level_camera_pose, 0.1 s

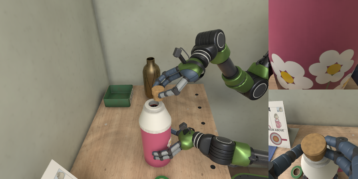R 45 363 540, -85 52 -13, -12 6 99, 31, tips 0 -23 144, 12 27 147, -12 22 146. L 22 607 542, -98 18 11, 11 0 99, 104, tips 0 59 145, 12 -62 146, -12 -62 146. Camera 686, -6 54 84, 99 11 0
R511591385415552487488506599031t500500500i500500500m500500500 L505652385402518511511500599104t500500500i500500500m500500500

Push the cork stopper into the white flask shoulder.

R507594385415552487488505599016t500534483i500464484m500473489 L505652385402518511511500599089t500453496i500538500m500536499
